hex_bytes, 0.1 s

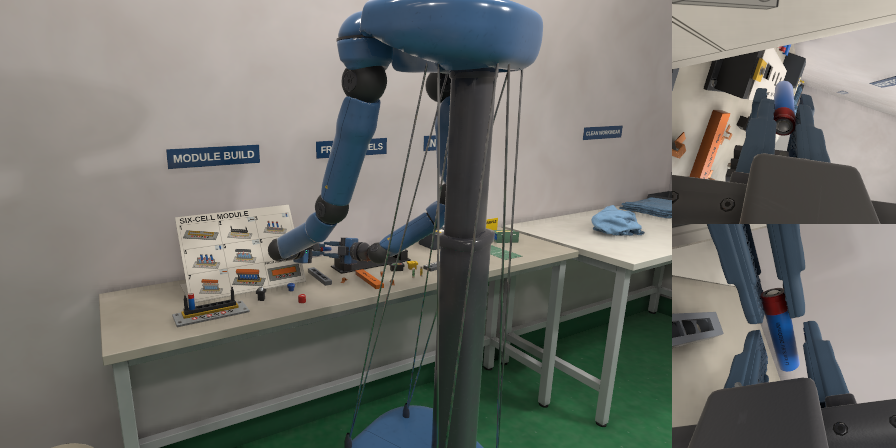R -36 541 1714, -81 11 58, 6 -96 26, 32. L -66 533 1689, 59 24 77, 8 -97 24, 17. Base. Camera 645, 0 25 97, 100 1 0

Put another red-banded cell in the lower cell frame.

8028037ED800800800A8D807808801800800800DC3800800800
